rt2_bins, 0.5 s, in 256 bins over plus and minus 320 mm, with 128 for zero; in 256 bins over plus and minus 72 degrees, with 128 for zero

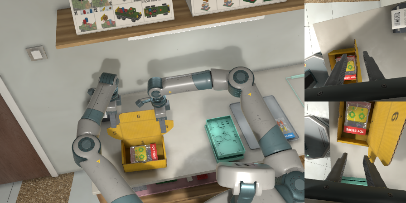R 636 -3 232, -4 -5 -100, 95 -30 -3, 44. L 763 200 240, -2 9 -100, 95 -30 -4, 44. Base. Camera -236 334 1473, 63 -21 -75, -40 -91 -7

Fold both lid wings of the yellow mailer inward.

0 143 122 127 127 128 128 167 128 128 128 128 128 128 168 128 128 128
